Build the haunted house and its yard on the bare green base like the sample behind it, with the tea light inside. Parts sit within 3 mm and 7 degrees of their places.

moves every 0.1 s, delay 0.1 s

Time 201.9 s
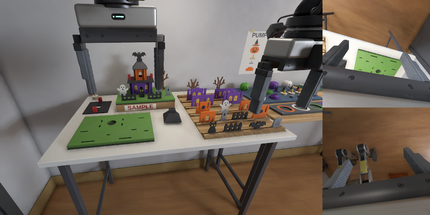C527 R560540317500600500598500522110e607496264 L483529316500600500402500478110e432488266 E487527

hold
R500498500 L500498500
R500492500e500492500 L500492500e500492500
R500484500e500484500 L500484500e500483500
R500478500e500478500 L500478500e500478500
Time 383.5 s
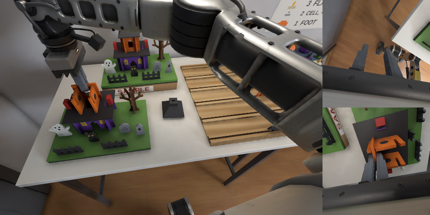C550 R444580328500600500514500401005e514528311 L382575268501600500589499545034e373532198 E483550

hold
hold
R500501500500500500519
hold
hold
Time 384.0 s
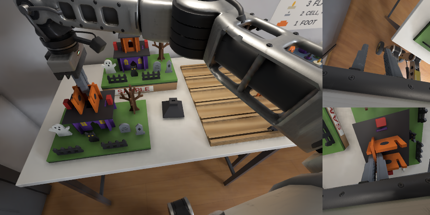C550 R444581328500600500514500401023e514529311 L382575268501600500589499545034e373532198 E483550

hold
hold
hold
R500497500
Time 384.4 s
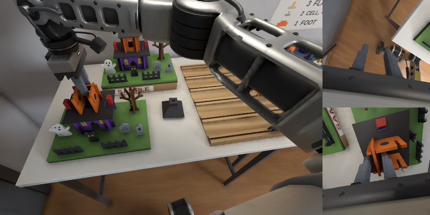C550 R444581328500600500514500401024e514529311 L382575268501600500589499545034e373532198 E483550

R502486500
R507474501
R523472503
R538478505
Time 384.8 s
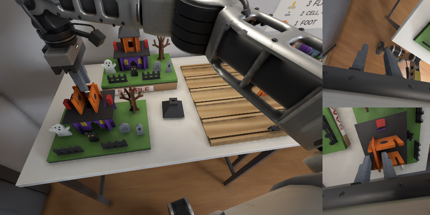C550 R446573329500600500514500401024e518524313 L382575268501600500589499545034e373532198 E483550

R550488508
R554495509
R556501508
R556505508
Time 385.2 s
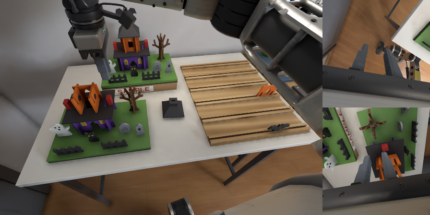C550 R468568332500600500514500401024e541523320 L382575268501600500589499545034e373532198 E483550

R556507508
R556507509
R556507509
R556508508
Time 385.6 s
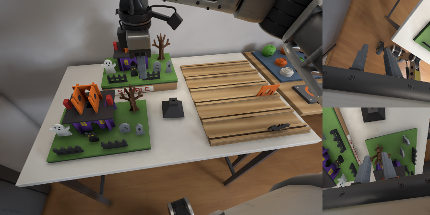C550 R489571335500600500514500401024e559525321 L382575268501600500589499545034e373532198 E483550

R556508508
R555507509
R555507509
R555507508
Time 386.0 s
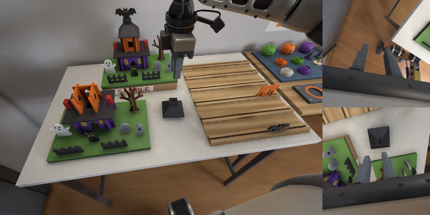C550 R516574339500600500514500401024e586529313 L382575268501600500589499545034e373532198 E483550

R556507508
R556507509e536500474
R555507509
R555507508
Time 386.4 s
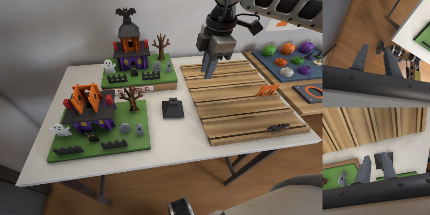C550 R540577343500600500514500401024e602530302 L382574268501600500589499545034e373532198 E483550

R555508508
R555508509
R556507509
R556507508
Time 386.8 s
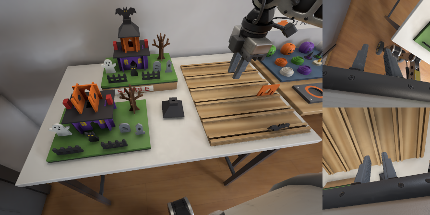C550 R564580346500600500514500401024e612532290 L382574268501600500589499545034e373532198 E483550

R555507509
R555508509
R554512508
R551516508
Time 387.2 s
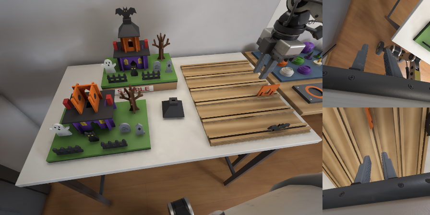C550 R586583349500600500514500401024e616533284 L382574268501600500589499545034e373532198 E483550

R538521506
R524522504
R511515502
hold
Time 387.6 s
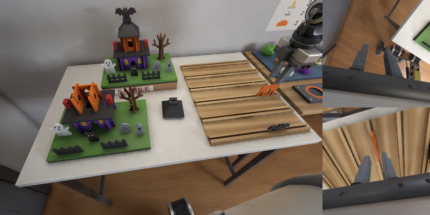C550 R603592352500600500514500401024e617534282 L382574268501600500589499545034e373532198 E483550

hold
hold
hold
hold
R500509500
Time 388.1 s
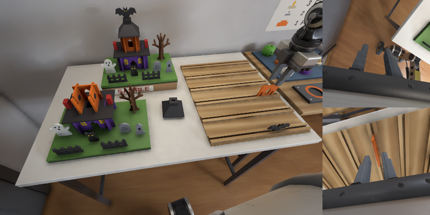C550 R603593352500600500514500401024e617534282 L382574268501600500589499545034e373532198 E483550

R499517500
R499520500
R500518500
R500511500
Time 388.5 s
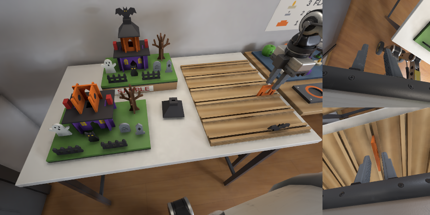C550 R603600352500600500514500401024e617535282 L382574268501600500589499545034e373532198 E483550

hold
hold
R501500499500500500476
hold
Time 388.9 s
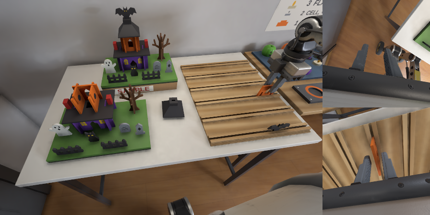C550 R603601352500600500514500401022e617535282 L382574268501600500589499545034e373532198 E483550

R500500500
hold
hold
hold
R500490500
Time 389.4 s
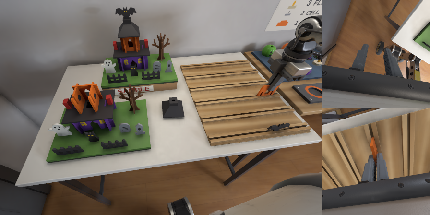C550 R603601352500600500514500401004e617535282 L382574268501600500589499545034e373532198 E483550

R499479500
R495467499
R489460498
R482458496
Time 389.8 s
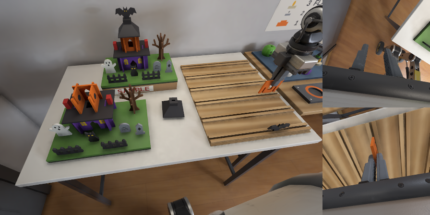C550 R602593352500600500514500401005e617534282 L382574268501600500589499545034e373532198 E483550

R475461494e499492503
R466465492e496492506
R459469491e494493508
R455474490
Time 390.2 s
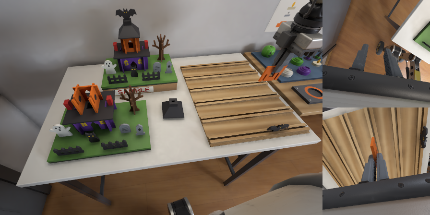C550 R589576349500600500514500401005e616532284 L382575268501600500589499545034e373532198 E483550

R452478490
R451482489
R450485489
R449487489e484493520
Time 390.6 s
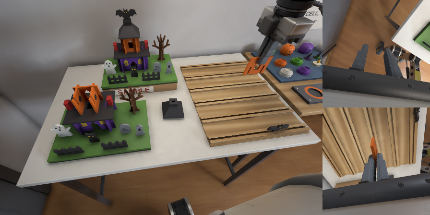C550 R569566344500600500514500401005e611530291 L382575268501600500589500545034e373532198 E483550

R448489488e481491522
R447491488e477492524
R447493488e475492524
R448495489
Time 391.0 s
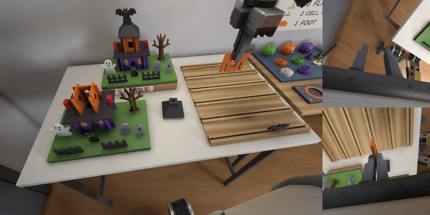C550 R549562340500600500514500401005e604527299 L382575268500600500589500545034e373532198 E483550

R448495489
R447496488
R447497488
R447497488
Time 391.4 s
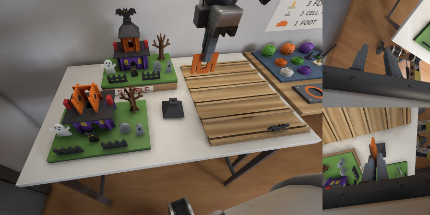C550 R523559334501600500514500401005e586523312 L382575268500600500589500545034e373532198 E483550

R447497489
R447498489
R447498488e453491511
R447497488e453489507
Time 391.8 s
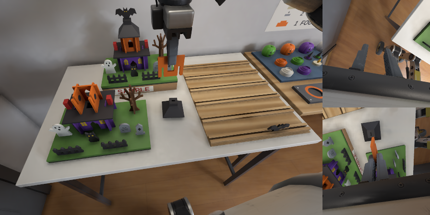C550 R500558329500600499514499401005e566520319 L382575268500600500589500545034e373532198 E483550

R448497488
R448498488
R447498489
R447498489
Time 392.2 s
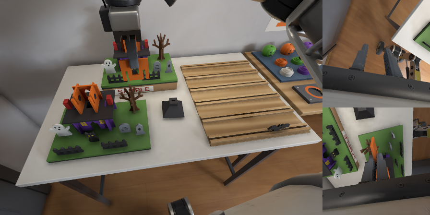C550 R477557324500600499514499401005e544516319 L382575268500600500589500545034e373532198 E483550

R447499488
R448502488
R451507489
R463514492
